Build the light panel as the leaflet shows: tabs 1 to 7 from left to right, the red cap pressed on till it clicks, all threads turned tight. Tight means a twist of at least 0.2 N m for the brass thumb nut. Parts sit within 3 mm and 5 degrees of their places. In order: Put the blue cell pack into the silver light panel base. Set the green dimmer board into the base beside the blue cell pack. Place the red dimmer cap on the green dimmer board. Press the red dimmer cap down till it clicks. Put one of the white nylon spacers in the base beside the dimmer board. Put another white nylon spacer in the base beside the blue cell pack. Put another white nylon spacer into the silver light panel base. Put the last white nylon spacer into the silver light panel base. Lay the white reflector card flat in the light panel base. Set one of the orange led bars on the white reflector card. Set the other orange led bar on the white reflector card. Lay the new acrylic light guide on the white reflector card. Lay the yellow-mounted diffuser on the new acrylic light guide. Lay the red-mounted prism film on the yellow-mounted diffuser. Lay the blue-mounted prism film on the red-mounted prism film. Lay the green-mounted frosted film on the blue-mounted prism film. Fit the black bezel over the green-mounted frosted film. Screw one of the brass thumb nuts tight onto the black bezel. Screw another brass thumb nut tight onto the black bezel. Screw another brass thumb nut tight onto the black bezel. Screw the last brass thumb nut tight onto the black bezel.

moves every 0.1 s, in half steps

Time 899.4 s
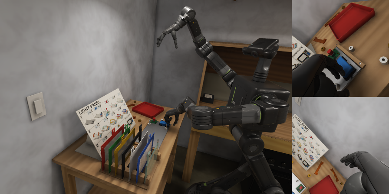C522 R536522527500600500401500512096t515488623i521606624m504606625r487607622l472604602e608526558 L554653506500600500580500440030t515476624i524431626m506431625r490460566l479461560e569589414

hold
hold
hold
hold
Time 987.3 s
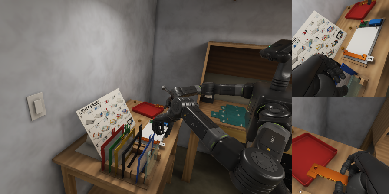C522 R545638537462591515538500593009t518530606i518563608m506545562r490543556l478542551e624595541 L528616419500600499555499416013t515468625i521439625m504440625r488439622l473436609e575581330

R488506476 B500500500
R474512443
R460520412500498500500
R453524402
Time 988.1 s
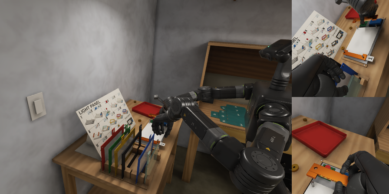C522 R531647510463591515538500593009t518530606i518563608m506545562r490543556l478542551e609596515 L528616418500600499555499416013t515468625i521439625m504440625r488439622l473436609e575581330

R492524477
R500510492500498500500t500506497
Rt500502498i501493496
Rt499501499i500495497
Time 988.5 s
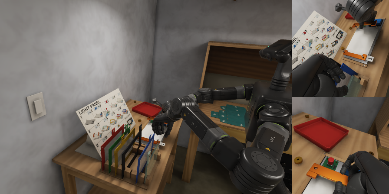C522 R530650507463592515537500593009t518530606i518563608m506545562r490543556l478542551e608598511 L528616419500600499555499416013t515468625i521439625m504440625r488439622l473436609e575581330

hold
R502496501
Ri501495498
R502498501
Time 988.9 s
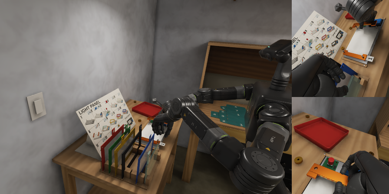C522 R529650507463592515537500593010t517530606i518563608m506545562r490543556l478542551e608598511 L528616419500600499555499416013t515468625i521439625m504440625r488439622l473436609e575581330

R504504501499498502500
R506508502
R506510502
R504510501502498501500
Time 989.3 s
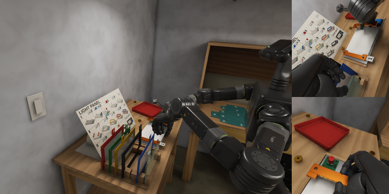C522 R530652507462591514536500593009t517530606i518563608m506545562r490543556l478542551e608599512 L528616419500600499555499416013t515468625i521439625m504440625r488439622l473436609e575581330

R504510501
R504510501t500503498i501494497
R504510501t500504498i501493496
R504514501t500505498i501492496
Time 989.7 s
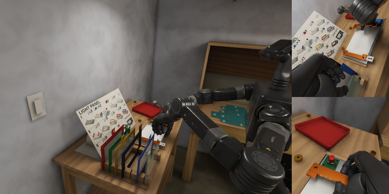C522 R530653507461591515535499594009t518530606i518562607m506545562r490543556l478542551e608600511 L528616418500600499555499416013t515468625i521439625m504440625r488439622l473436609e575581330

R504516501t500506497i502491496
R502498501t500507497i502490496
hold
hold
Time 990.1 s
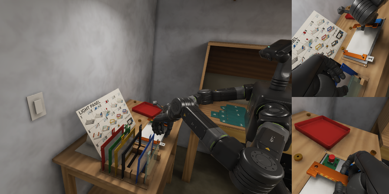C522 R530654507462591515535500594009t517530607i518562608m506545562r490543556l478542551e608600511 L528616419500600499555499416013t515468625i521439625m504440625r488439622l473436609e575581330

hold
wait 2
R504494501
R504476501
R504460501
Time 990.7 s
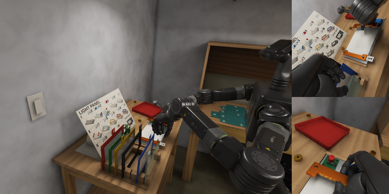C522 R530653507461591515535500594009t518530607i518562608m506545562r490543556l478542551e608599512 L528616419500600499555499416013t515468625i521439625m504440625r488439622l473436609e575581330

hold
R504492501
hold
R502502501
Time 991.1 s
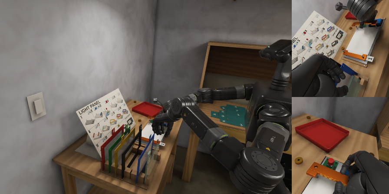C522 R530650507462591515535500594009t518530607i518562608m506545562r490543556l478542551e608598513 L528616419500600499555499416013t515468625i521439625m504440625r488439622l473436609e575581330

hold
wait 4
R506496502
hold
hold
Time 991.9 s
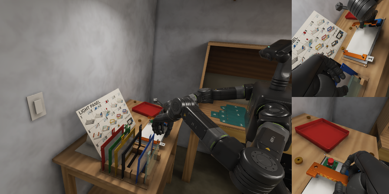C522 R530650507462591515535500594009t518530607i518562608m506545562r490543556l478542551e609598513 L528616419500600499555499416013t515468625i521439625m504440625r488439622l473436609e575581330

hold
R502498501
R502502501503502497500
R502506499508502494500
R503508497510502493500
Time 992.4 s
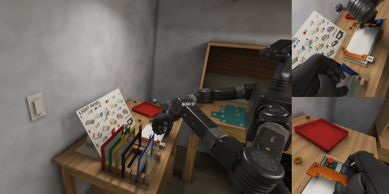C522 R530650507464592517536497593009t518530607i518562608m506545562r490543556l478542551e608598511 L528616419500600499555499416013t515468625i521439625m504440625r488439622l473436609e575581330

R502508499508502494500
R504508501505502495500
R504510501
R504510501
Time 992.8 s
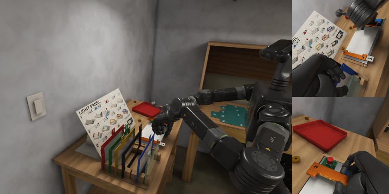C522 R530653507467592521537492593009t518530607i518562608m506545562r490543556l478542551e607599507 L528616418500600499555499416013t515468625i521439625m504440625r488439622l473436609e575581330

R504510501
R504510501
R502510499
R502508499
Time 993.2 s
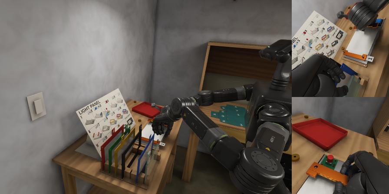C522 R530655507467592521537492593009t518530607i518562608m506545562r490543556l478542551e607600506 L528616419500600499555499416013t515468625i521439625m504440625r488439622l473436609e575581330

R502508499
R504508501
R504510501
R504510501
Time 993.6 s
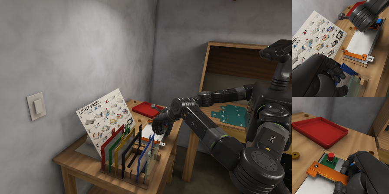C522 R530657507467592521537492593009t518530607i518562608m506545562r490543556l478542551e607601505 L528616419500600499555499416013t515468625i521439625m504440625r488439622l473436609e575581330

R504510501
R504508501
R504508501t500508495i501491496
R504508501
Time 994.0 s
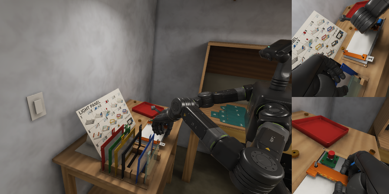C522 R530660507467592521537492593009t518530607i518562608m506545562r490543556l478542551e607603504 L528616419500600499555499416013t515468625i521439625m504440625r488439622l473436609e575581330

R504508501
hold
R504504501
hold
hold
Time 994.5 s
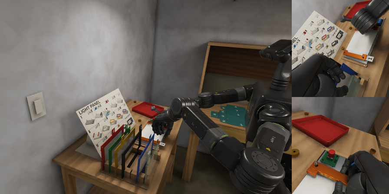C522 R530660507467592521536492593008t518531606i518563608m506545562r490543556l478542551e608603504 L528616419500600499555499416013t515468625i521439625m504440625r488439622l473436609e575581330

R502498501
hold
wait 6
Rt499504497i501493497
Rt500501499i500498499
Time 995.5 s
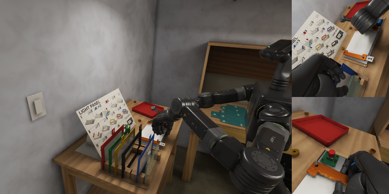C522 R530660507467592521537492593008t518531606i518563608m506545562r490543556l478542551e607603504 L528616419500600499555499416013t515468625i521439625m504440625r488439622l473436609e575581330

Rt500499500i500501500
Rt500498500i500501500
Rt500497501i500501500
Rt500497500i500502499
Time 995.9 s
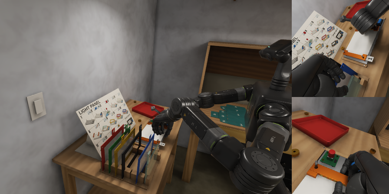C522 R530660507467592521537492593011t518529606i517565608m506545562r490543556l478542551e607603504 L528616419500600499555499416013t515468625i521439625m504440625r488439622l473436609e575581330

Rt499494501i499505499m500499502r500499502l500499501
Rt498493502m500499507r500499504l500498504
Rt498494501m500499508l501497504
Rt498495501m500499507r500499506l501499505
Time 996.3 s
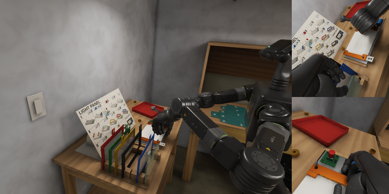C522 R530660507467592521537492593018t518524606i517570607m506544568r490542559l478540554e607603504 L528616419500600499555499416013t515468625i521439625m504440625r488439622l473436609e575581330

Rm500500505
Rr500499505l500500503
Rm500500502r500500502
Rr500500502l500500502
hold
Lm500499500
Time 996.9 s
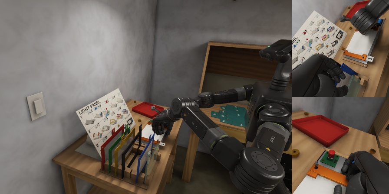C522 R530660507467592521537492593019t517523606i517570607m506543574r490541566l478539559e607603504 L528616419500600499555499416013t515468625i521439625m504440625r488439622l473436609e575581330

R504486501t499499501 L493496488500490500500t500505499i500495500m500495500r500495500l500495500
R506464502502498501500 L478492467500474500500
R512434508502492499500t499501500 L460488441500458500500t500504500
R520414516502482494500t500502500 L450486426499446502500
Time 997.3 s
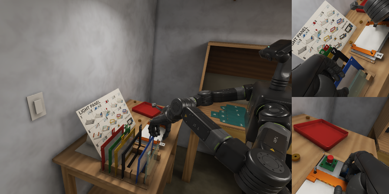C522 R531652508467592521533491594019t516522607i517570607m506543574r490541566l478539559e608601508 L523615411501600500570499428023t515472624i521434625m504435625r488434622l473432610e577580328

R538416534500464485500t501502500 L444486418499440502500
R554434550500444479500e546456633 L442488417499438502500
R568452562501432473500 L452502433500448500500
R573458566502426471500 L469522456500464500500
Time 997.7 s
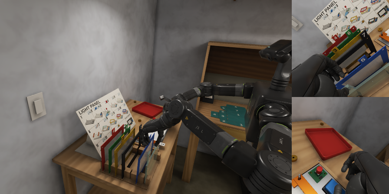C522 R542640517474596510495488599018t517524607i517570607m506543574r490541566l478539559e616593531 L512614397501600500591500459023t515472625i521434625m504435625r488434622l473432610e581579325

R574460564500426471500 L486530477500482500500
R572460562500426471500e595450607
R569462559499426473500 L501504496
R567464556501428473500
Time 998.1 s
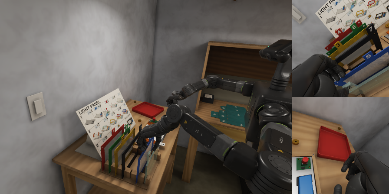C522 R556633528490600501447494584018t517524607i517570607m506543574r490541566l478539559e634584553 L511618394500600500593500464023t515472625i521434625m504435625r488434622l473432610e582579324

R557482547500440477500
R540508534500458484500
R524524519500476492500
hold
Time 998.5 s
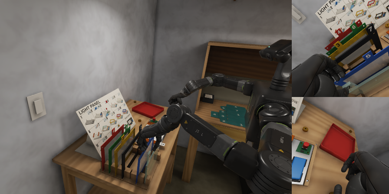C522 R563635534500600501426499568018t517524607i517570607m506543574r490541566l478539559e647582561 L511618394500600500593500464023t515472625i521434625m504435625r488434622l473432610e582579324

R503504503
hold
hold
L504498501
L504510501499500502500
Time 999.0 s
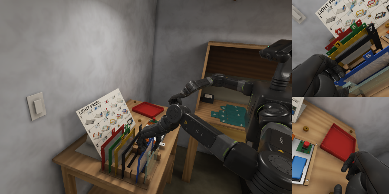C522 R563635534500600501426499568018t517524607i517570607m506543574r490541566l478539559e648582562 L511618394500600500593500463023t515472625i521434625m504435625r488434622l473432610e582579324

L504524501
L502530501
L502528501
L502528501
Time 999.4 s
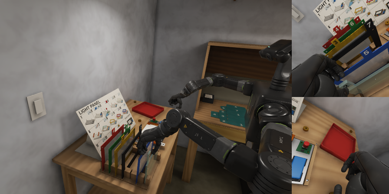C522 R563635534500600501426499568018t517524607i517570607m506543574r490541566l478539559e648582562 L510623394500600500593500464023t515472625i521434625m504435625r488434622l473432610e583580324

L504526501
L504516501
hold
hold
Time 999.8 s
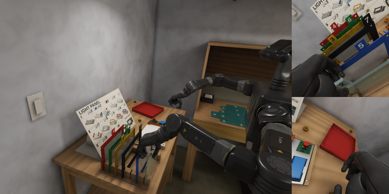C522 R563635534500600501426499568018t517524607i517570607m506543574r490541566l478539559e648582562 L511627394500600500593500463023t515472625i521434625m504435625r488434622l473432610e583580323

Lt500496500i500502500m500502500r500503500l500503500
Lt500493500i500504500m500504500r500505500l500505500
Li500504500m500504500r500505500l500505500
Lt500495500i500505500m500504500r500505500l500506500
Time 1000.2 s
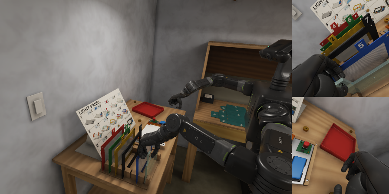C522 R563635534500600501426499568018t517524607i517570607m506543574r490541566l478539559e648582562 L511627394500600500593500463014t515467625i521437625m504438625r488438622l473436610e583580323

Lt500495500i500505500m500504500r500505500l500506500
Lt500495500i500505500m500504500r500505500l500506500
Lt500495500i500505500m500505500r500506500l500506500
Lt500500499i500505500m500505500r500506500l500506500
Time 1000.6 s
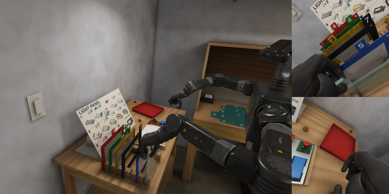C522 R563635534500600501426499568018t517524607i517570607m506543574r490541566l478539559e648582562 L511627394500600500593500464005t515463625i521442626m504442625r488444622l473443610e583580323

Lt500495498i500502499m500501499r500504500l500503500
Lt501485494i499506497m500502498
Lt502475491i499509496m500503498
Lt503475489i499512495m500505497
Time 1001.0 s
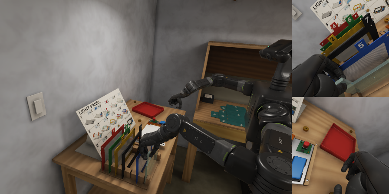C522 R563635534500600501426499568018t517524607i517570607m506543574r490541566l478539559e648582562 L511628394500600500593500463003t515461624i521443625m504442625r488448622l473446610e583580323

Lt503477491m501506497
Lt503479491i499514495m501507497
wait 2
L501476502
L501454502
